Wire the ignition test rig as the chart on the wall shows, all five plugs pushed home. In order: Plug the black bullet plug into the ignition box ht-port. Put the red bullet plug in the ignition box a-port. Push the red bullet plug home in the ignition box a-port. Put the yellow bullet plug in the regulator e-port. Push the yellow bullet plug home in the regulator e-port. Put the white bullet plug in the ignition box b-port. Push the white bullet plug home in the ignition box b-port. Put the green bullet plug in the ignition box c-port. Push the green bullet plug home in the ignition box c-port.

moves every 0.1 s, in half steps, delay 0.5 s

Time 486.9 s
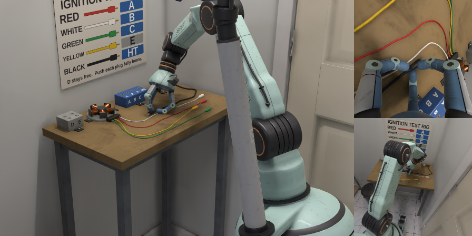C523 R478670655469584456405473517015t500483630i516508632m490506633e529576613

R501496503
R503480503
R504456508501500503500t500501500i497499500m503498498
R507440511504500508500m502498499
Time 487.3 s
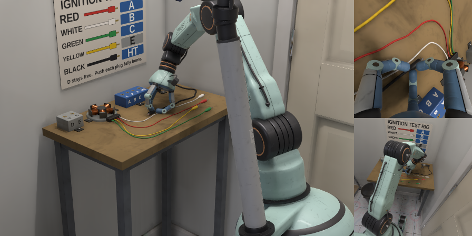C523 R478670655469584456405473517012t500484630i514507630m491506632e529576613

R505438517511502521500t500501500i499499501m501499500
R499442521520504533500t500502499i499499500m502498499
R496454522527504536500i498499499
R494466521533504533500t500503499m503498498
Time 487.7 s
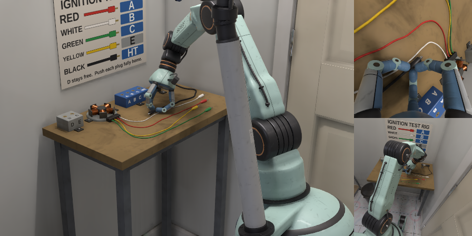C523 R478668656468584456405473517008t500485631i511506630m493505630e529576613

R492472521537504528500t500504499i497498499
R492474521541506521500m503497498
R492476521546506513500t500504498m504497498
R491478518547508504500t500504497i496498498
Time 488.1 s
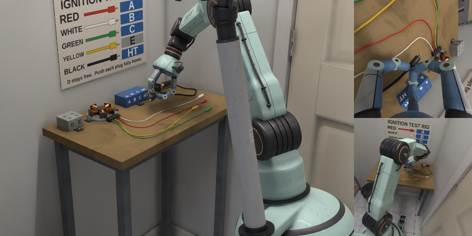C523 R478655659455582464411458515006t500485631i509506630m494504630e534570607

R489480517548508496500t500504498i495498497m506497497
R492482516546508491500t500503502i498500502m501500503
R494490511528506493500
Rt500503502i497500502
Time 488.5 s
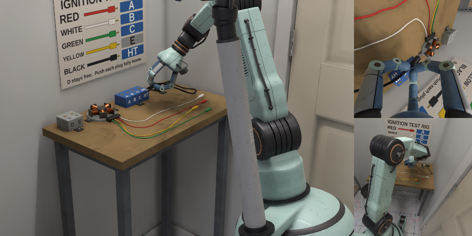C523 R476647666437577492423436500003t500487631i509504630m495502630e540562594

Rt500505500i495498500
Rt500506499
Rt500502498i497498497m504498497
R500500500497502503500t500500498i499500497m502499498
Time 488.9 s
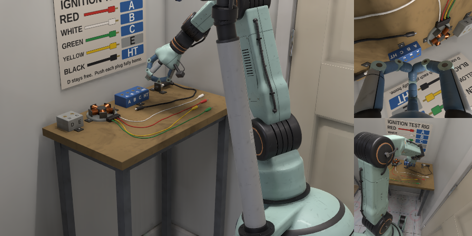C523 R474644670438577519421440484000t500489631i508503631m496502631e543559585

R500502500491506507500t500494499i505503498m495503499
R503504499483512513500t500489499i509506499m488506499
R503506497473518516500t500489500i509506500m487507500
R504508495467520516500t500493500i507504500m491505500
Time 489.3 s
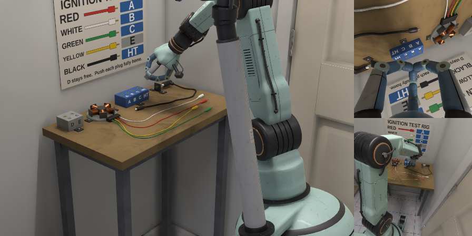C523 R474643670440576523420442483000t500492634i507504634m495503634e543559584

R503508497462522516500t500497500
R503506497461522513500
R504508495461522509500
R504508495458522504500
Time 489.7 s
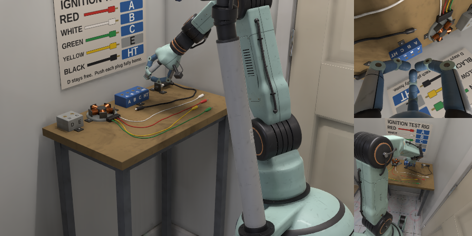C523 R474644670435574519425434498018t500482633i515508632m486508632e543559585

R503508497457522501500
R503508497458522498500
R503506497460522492500
R501506496465524485500
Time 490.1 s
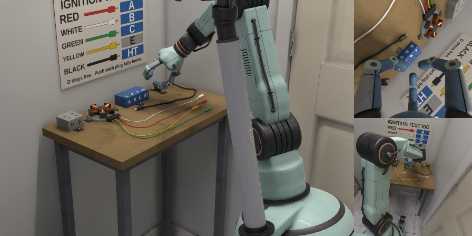C523 R475645669431571510433431526026t500479633i518510632m482510633e542560589

R499508496468524476500
R495524496475518476500
R491548497482514481500
R492552499490508488500
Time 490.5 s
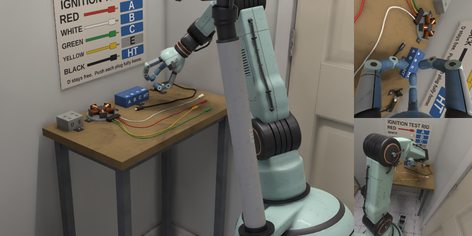C523 R476647667432574498441447561026t500479633i518510632m482510633e540562594

R492540497
R496522499
R498510499
R500502500
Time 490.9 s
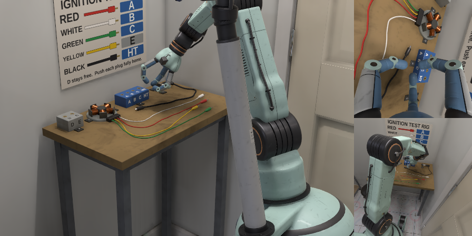C523 R475653667444583492444470578026t500479633i518510632m482510633e538565598

hold
hold
hold
R492504499500502500500
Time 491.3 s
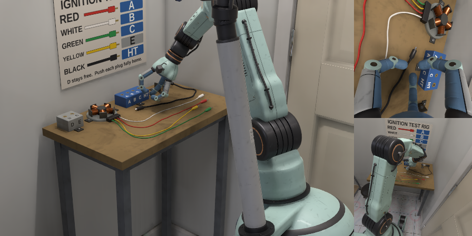C523 R474659666446584491445473579026t500479633i518510632m482510633e536566600

R484510496500504500500
R476516496500506500500
R472522496500508500500
R470528493500508500500
R474532495500508500500
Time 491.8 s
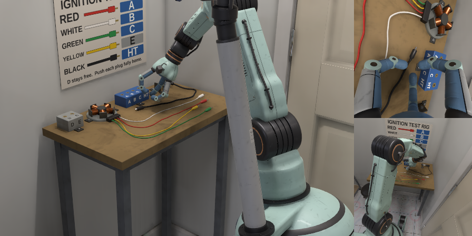C523 R474659666446584491445473579026t500479633i518510632m482510633e536566600

R484532496500506500500
R494526500
R498520499
R498514499
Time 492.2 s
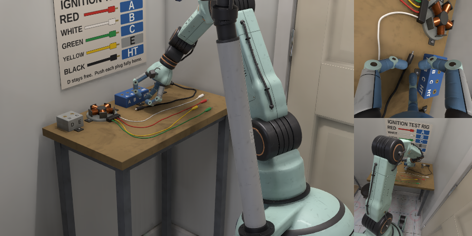C523 R468664665446584494449473582026t500479633i518510632m482510633e534567601

hold
R499512502
hold
Rm498499501
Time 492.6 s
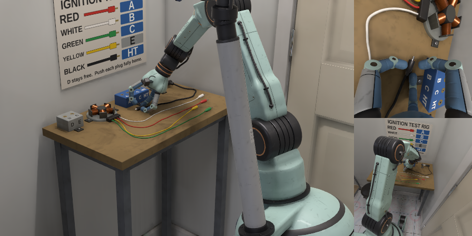C523 R465669665446584496451473583025t500479632i518510632m482511632e532569603

Rt500498501
Rt500498502
hold
Rm497498501
Rt500497502
R498508499
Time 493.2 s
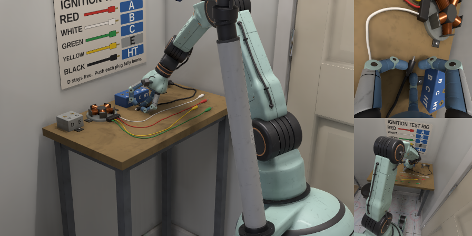C523 R465670665446584495452474583025t500480632i518510632m483511632e532569603

R500504500502498501500
R503500499502488501500
R508498496501478503500m497499502
R512498496499472502500
R514500497500468500500m498500501
R514500497500466500500t500501499
R512500496500466500500m499500500
R513502494500466500500t500502499
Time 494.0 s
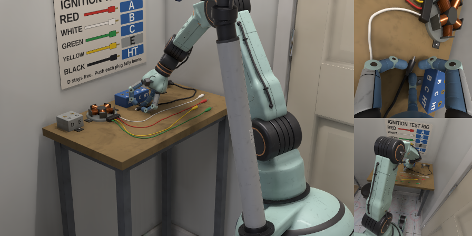C523 R466669664447584491445473579027t500478633i518510632m481509633e532569604

R512502496500468500500m501501499
R507500498500474500500
R501502503498480499500
R499504502498488499500m501500500
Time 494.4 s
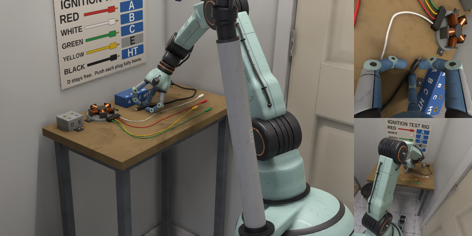C523 R469669663450584480429473565028t500478633i518510632m480510633e531571607

R497506503
hold
hold
hold
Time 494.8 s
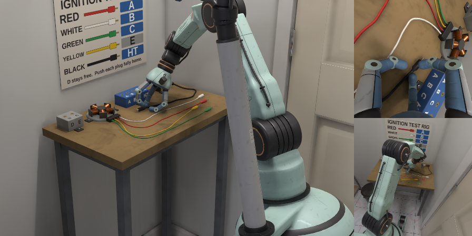C523 R471669662455584470416473548026t500479633i518510632m481510633e530574611

hold
hold
R498506499t500505500i496498500m504498500
R498510499
Ri496498500
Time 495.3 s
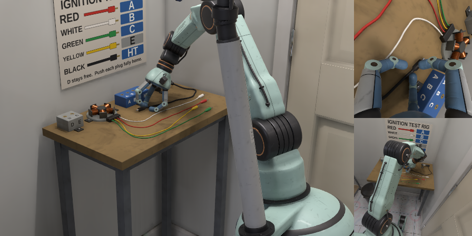C523 R471669663457584468415474545025t500479632i518510632m482510632e529576613

Rt500504500i496498500m504497500
Ri500500501
Rt500504500i500500501m499500500
Rt500504500
Rt500504500
Rt500504500i499500500
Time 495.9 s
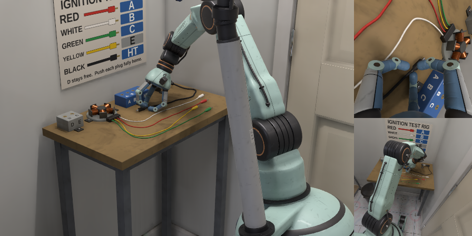C523 R471670662457584468415474545018t500484632i515509632m486509632e529576613

Rt500504500i500500501
Rt500504501
Rt500504501i500500501
Rt500505500
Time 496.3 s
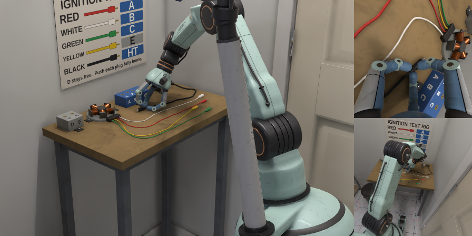C523 R471670663456584468415473545014t500489632i515509632m486509632e529576613

Rt500502498i497498499m501498499
R498506499t500502497i496497498m503497498
R500502500t500498498i497497499m501497499
R500498500500500500500t500491500i500499500m498500500
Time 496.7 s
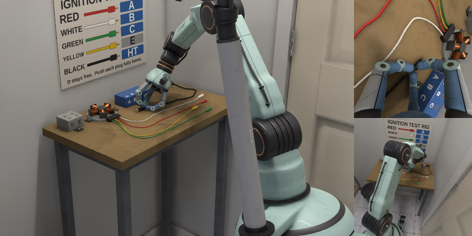C523 R471670663456584468415473545011t500494633i516509632m486509632e529576613

R500496500t500486500i503501501m496501501
hold
R497498501500502500500
R496500501
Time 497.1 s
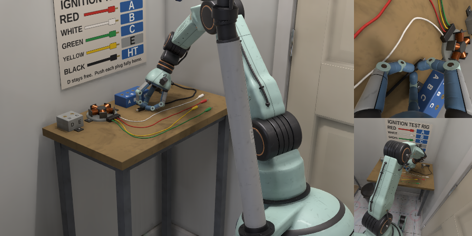C523 R471670663457584468415473545010t500494632i514509632m487509632e529576613

R496502501
R496502501
R497504501
hold
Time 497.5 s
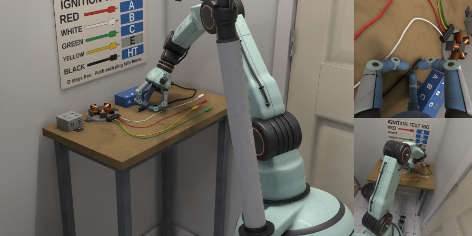C523 R471669663456584468415473545022t500481632i517510632m484510632e529576613

R500506500t500500501
hold
Rt500499501
hold
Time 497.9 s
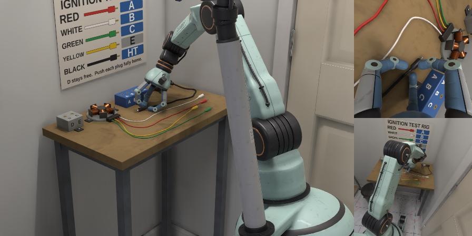C523 R470669663456584468415473545023t500480632i517510632m483510632e529576613

Rm499500500
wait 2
R497508501t500505500i496498500m503497500
hold
R498510499499500502500i496497500m504498500
Rt500504500i500499500m504498500
Rm504498500
R500508500t500503500m504497500
Rt500504501i500501501m503497501
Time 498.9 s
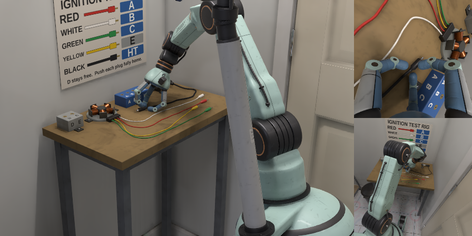C523 R470670663457584468415473545022t500481632i517510633m484510632e529576613

Rm504497501
Rt500501499i497500499m501498498
Rt500503497i493497497m505496496
Rt500504497
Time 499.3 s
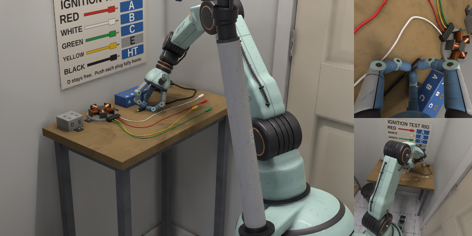C523 R470670663456584468415473545013t500488632i516508632m489507632e529576613

Rt500504498
hold
hold
R500494500
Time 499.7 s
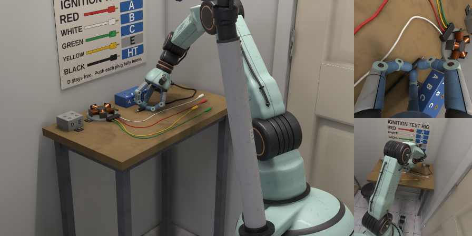C523 R470670663456584468415473545011t500489633i516509632m491506633e529576613

R503478503
R507458505
R508444507505500504500
R507438511516500514500i499499500
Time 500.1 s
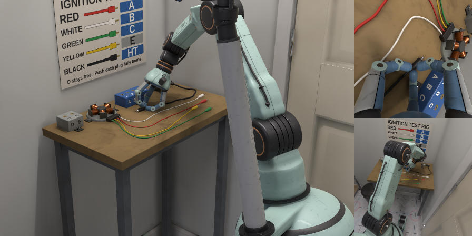C523 R470670663456584468415473545009t500489633i514508631m491506633e529576613

R503440514528498523500
R503452514533496527500
R501466515538496524500
R499472515543498518500
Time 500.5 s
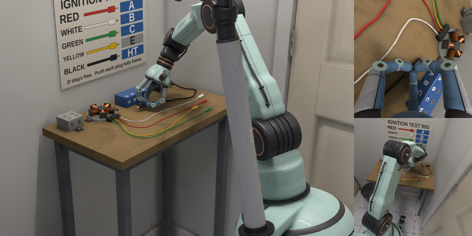C523 R471663664456584469415472545006t500489633i510506630m491506633e531573611

R498474512545498512500
R497476514547498504500
R497478514548500496500
R496480511546500489500
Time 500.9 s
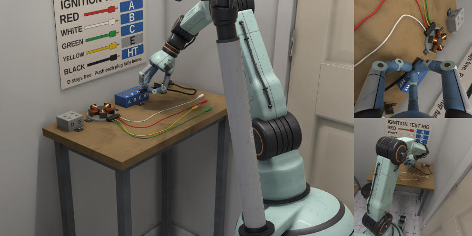C523 R471652667444581483420452537006t500489633i510506630m491506633e535568603

R495482513544500484500i499499500
R495486513542500479500
R496488511539500476500
R496488511532502476500
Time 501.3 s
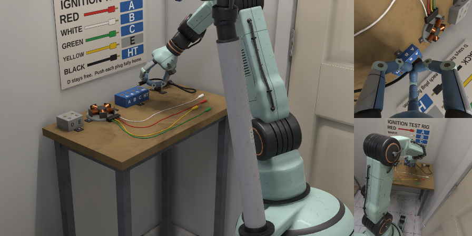C523 R471646671437577511425436513006t500489633i510506630m491506633e540561590

R497490509525502477500
R497494509521500478500
R497496509516500478500
R497496509516500478500t500504497m505496496
